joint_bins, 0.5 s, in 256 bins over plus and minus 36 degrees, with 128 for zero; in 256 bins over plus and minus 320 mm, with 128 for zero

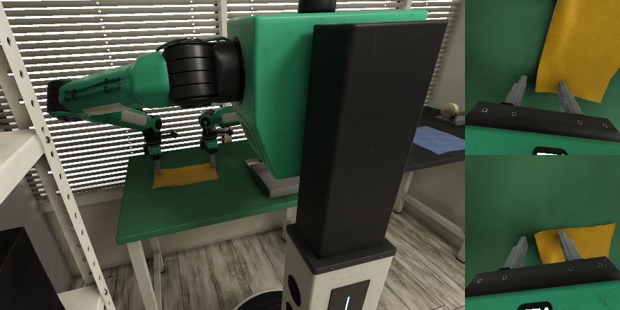R joints 62 -10 -88 54 -117 79 -26, 585 160 18, 0 0 -100, -100 -2 0, 55. L joints 73 54 -104 86 81 -61 -53, 588 398 24, 0 0 -100, -100 -3 0, 55. Torso joints 732. Base. Camera -468 299 580, 87 -20 -45, -24 -97 -3

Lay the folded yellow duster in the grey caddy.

132 130 130 135 130 133 131 128 136 131 125 134 131 125 129 127 128 128 128 128
